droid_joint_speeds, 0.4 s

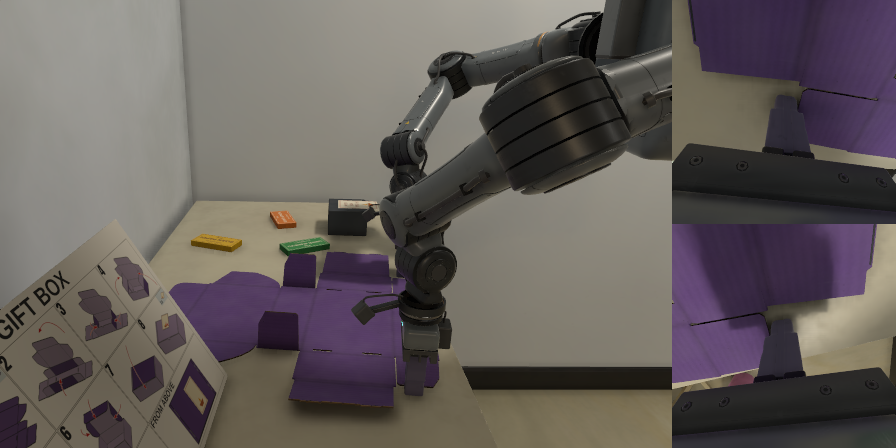R joints 76 44 -115 104 -58 -17 -32, 390 -237 13, 0 0 -100, 0 -100 0, 0. L joints 78 37 -118 104 -58 -17 -25, 388 193 13, 0 0 -100, -1 -100 0, 0. Torso joints 459. Base. Camera 466 879 510, 7 -94 -33, -100 -8 3

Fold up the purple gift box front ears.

[0.05, -0.12, 0.02, 0.03, -0.18, -0.03, 0.19, 1.00, 0.05, -0.15, 0.03, -0.01, -0.20, 0.00, 0.20, 1.00, 0.000, 0.000, 0.000, 0.000]
